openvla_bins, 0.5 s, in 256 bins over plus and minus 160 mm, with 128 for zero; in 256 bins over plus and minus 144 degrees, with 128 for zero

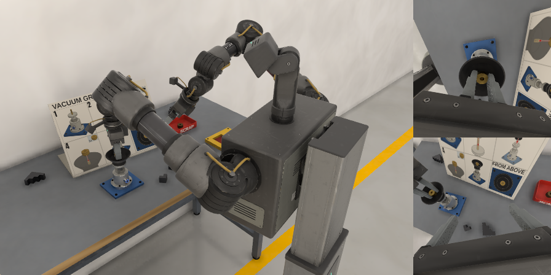R -146 -71 1525, -60 57 56, 29 -50 82, 110. L -325 59 1452, -1 85 53, -36 -50 79, 22. Base. Camera 968, 0 -85 -53

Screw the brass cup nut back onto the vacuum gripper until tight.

128 128 128 128 128 128 254 128 127 128 128 132 130 82 128 128 128
